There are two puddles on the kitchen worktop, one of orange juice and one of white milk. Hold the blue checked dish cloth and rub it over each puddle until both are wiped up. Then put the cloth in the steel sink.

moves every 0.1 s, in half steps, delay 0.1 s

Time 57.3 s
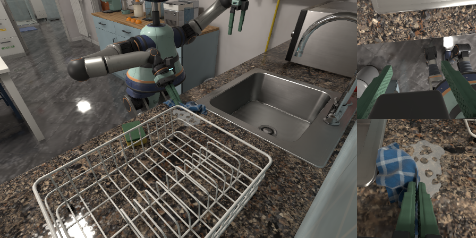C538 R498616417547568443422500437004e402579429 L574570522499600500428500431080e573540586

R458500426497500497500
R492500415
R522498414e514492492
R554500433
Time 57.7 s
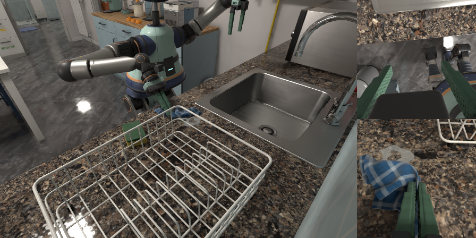C538 R495616400547567443423501437004e395581432 L574570522499600500428500431080e573540586

R572494457
R571478495501496503500
R559456529504492506500
R557442546506488507500
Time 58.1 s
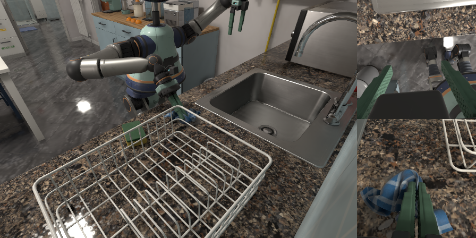C538 R509611397547569445424500434004e410577426 L574570522499600500428500431080e573540586

R560438551506488507500e562458490
R560440551506488507500e564454495
R560440551506488507500
R560438551506486507500
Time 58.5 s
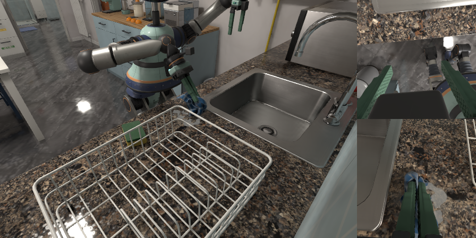C538 R522598408548574453431499428004e424568425 L574570522499600500428500431080e573540586

R560438549507486505500
R555442547507488505500
R549450540507490505500
R527472523503494503500
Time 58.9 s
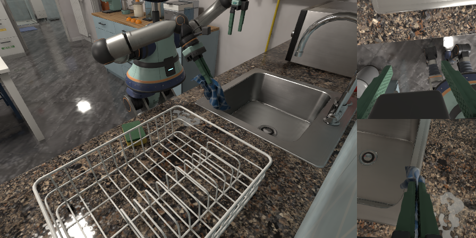C538 R534585419549578462438501422004e438560427 L574570522499600500428500431080e573540586

R508492507
hold
hold
hold
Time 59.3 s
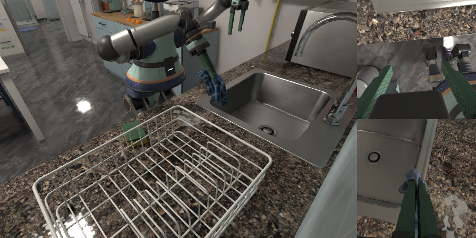C538 R535584420549579462438500421004e439559428 L574570522499600500428500431080e573540586

R500500500
hold
hold
hold
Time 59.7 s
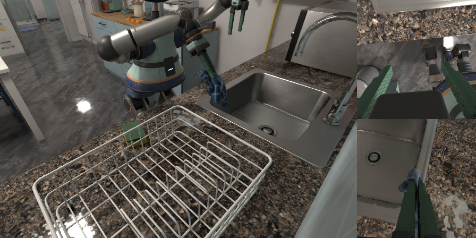C538 R535584420549578462438500421004e439559428 L574570522499600500428500431080e573540586

hold
hold
hold
hold
